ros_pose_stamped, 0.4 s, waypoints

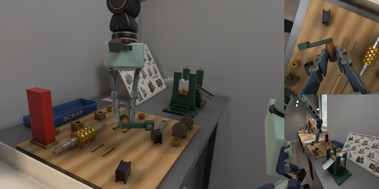R 423 147 113, -12 17 -98, 80 60 0, 21. Base. Camera 150 548 312, 47 -84 -28, -87 -49 3
pose: {position: {x: 0.4228, y: 0.1466, z: 0.1133}, orientation: {x: -0.446, y: -0.889, z: -0.048, w: 0.094}}
gripper: {position: 0.0207}
base: {forward: 0.0000, left: 0.0000, turn_left: 0.000}

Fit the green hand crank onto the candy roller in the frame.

pose: {position: {x: 0.4418, y: 0.1026, z: 0.2557}, orientation: {x: -0.458, y: -0.883, z: -0.049, w: 0.094}}
gripper: {position: 0.0121}
base: {forward: -0.0002, left: -0.0001, turn_left: 0.000}
